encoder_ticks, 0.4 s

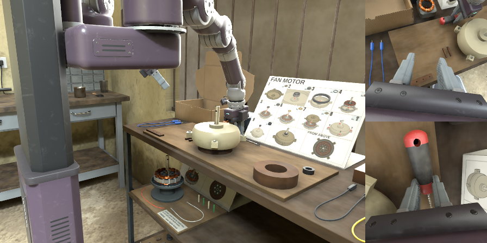R joints -24 103 -7 40 -5 38 117, 569 22 30, 12 0 -99, 99 0 12, 27. L joints 39 20 53 108 114 40 -2, 380 277 224, 56 -30 -77, -48 -88 0, 46. Torso joints 884. Base. Camera -242 -705 352, 57 78 -24, 81 -59 1
1779,3216,1971,2499,1995,2481,3381,27,2490,2281,2650,3275,3347,2506,2026,46,884,0,0,2048

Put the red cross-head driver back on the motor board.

1783,3210,1974,2506,1996,2477,3377,0,2486,2280,2651,3275,3351,2506,2026,46,884,0,0,2048
